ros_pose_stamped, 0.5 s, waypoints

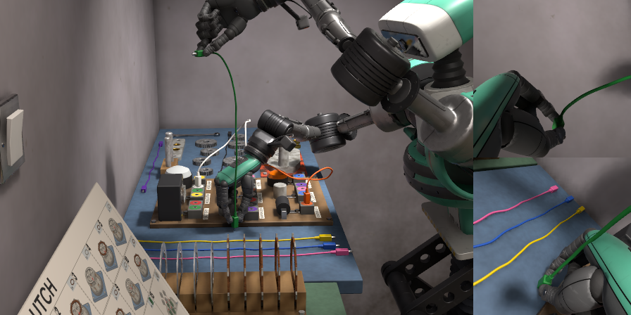R 511 -25 28, 2 14 -99, 92 38 7, 0, tips 16 36 124, 16 58 126, 7 44 67, -10 40 59, -21 39 53. L 564 33 402, 58 49 -65, -64 77 0, 1, tips 15 -35 124, 16 -58 126, 6 -45 65, -10 -42 58, -22 -41 53. Base. Camera 495 1373 591, 1 -96 -29, -100 0 -2
right_pose: {position: {x: 0.5115, y: -0.0252, z: 0.0275}, orientation: {x: -0.553, y: -0.831, z: -0.062, w: 0.032}}
right_gripper: {position: 0.0002}
right_thumb: {thumb_x: 0.0155, thumb_y: 0.0362, thumb_z: 0.1244}
right_index: {index_x: 0.0157, index_y: 0.0583, index_z: 0.1256}
right_middle: {middle_x: 0.0066, middle_y: 0.0443, middle_z: 0.0668}
right_ring: {ring_x: -0.0096, ring_y: 0.0398, ring_z: 0.0586}
right_little: {little_x: -0.0211, little_y: 0.0392, little_z: 0.0531}
left_pose: {position: {x: 0.5639, y: 0.0330, z: 0.4023}, orientation: {x: -0.309, y: 0.854, z: 0.143, w: 0.394}}
left_gripper: {position: 0.0010}
left_thumb: {thumb_x: 0.0152, thumb_y: -0.0354, thumb_z: 0.1243}
left_index: {index_x: 0.0157, index_y: -0.0582, index_z: 0.1260}
left_middle: {middle_x: 0.0065, middle_y: -0.0447, middle_z: 0.0654}
left_ring: {ring_x: -0.0102, ring_y: -0.0423, ring_z: 0.0582}
left_little: {little_x: -0.0219, little_y: -0.0410, little_z: 0.0527}
base: {forward: 0.0000, left: 0.0000, turn_left: 0.000}

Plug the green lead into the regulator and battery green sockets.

right_pose: {position: {x: 0.5146, y: -0.0325, z: 0.1118}, orientation: {x: -0.553, y: -0.831, z: -0.062, w: 0.032}}
right_gripper: {position: 0.0000}
right_thumb: {thumb_x: 0.0165, thumb_y: 0.0491, thumb_z: 0.1204}
right_index: {index_x: 0.0177, index_y: 0.0457, index_z: 0.1213}
right_middle: {middle_x: 0.0066, middle_y: 0.0454, middle_z: 0.0626}
right_ring: {ring_x: -0.0106, ring_y: 0.0417, ring_z: 0.0564}
right_little: {little_x: -0.0214, little_y: 0.0411, little_z: 0.0509}
left_pose: {position: {x: 0.5638, y: 0.0329, z: 0.4023}, orientation: {x: -0.309, y: 0.854, z: 0.143, w: 0.394}}
left_gripper: {position: 0.0000}
left_thumb: {thumb_x: 0.0161, thumb_y: -0.0423, thumb_z: 0.1223}
left_index: {index_x: 0.0168, index_y: -0.0510, index_z: 0.1239}
left_middle: {middle_x: 0.0065, middle_y: -0.0442, middle_z: 0.0646}
left_ring: {ring_x: -0.0106, ring_y: -0.0421, ring_z: 0.0575}
left_little: {little_x: -0.0214, little_y: -0.0415, little_z: 0.0522}
base: {forward: 0.0001, left: 0.0000, turn_left: 0.000}
